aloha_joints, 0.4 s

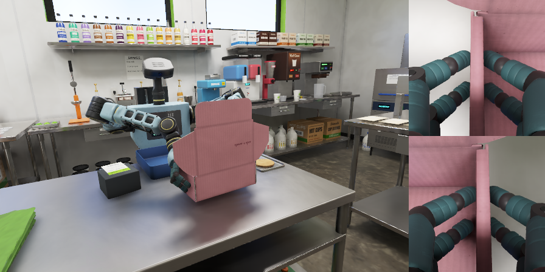R joints 115 20 -121 78 -105 48 -23, 697 -99 65, 72 3 -70, 5 -100 0, 5, tips 19 -6 130, 19 16 130, -19 15 130, -19 -11 127. L joints 114 24 -119 82 -110 53 -18, 689 122 66, 72 3 -70, 4 -100 0, 6, tips 19 10 130, 19 -12 129, -19 -11 130, -19 13 128. Torso joints 569. Base. Camera 1343 -354 390, -88 42 -24, 44 90 -5
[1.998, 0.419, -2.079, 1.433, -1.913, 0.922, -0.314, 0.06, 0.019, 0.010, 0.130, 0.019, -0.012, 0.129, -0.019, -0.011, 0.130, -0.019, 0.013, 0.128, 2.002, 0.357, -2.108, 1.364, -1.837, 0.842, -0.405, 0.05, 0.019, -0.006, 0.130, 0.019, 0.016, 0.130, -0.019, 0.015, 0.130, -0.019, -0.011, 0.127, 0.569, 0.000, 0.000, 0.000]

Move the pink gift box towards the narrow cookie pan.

[2.099, 0.633, -2.113, 1.814, -2.030, 0.980, -0.172, 0.00, 0.018, 0.006, 0.128, 0.019, -0.011, 0.129, -0.019, -0.003, 0.127, -0.019, 0.013, 0.128, 2.103, 0.411, -2.116, 1.710, -1.968, 0.980, -0.091, 0.00, 0.019, 0.000, 0.127, 0.018, 0.011, 0.129, -0.020, 0.008, 0.127, -0.019, -0.012, 0.127, 0.569, 0.000, 0.000, 0.000]
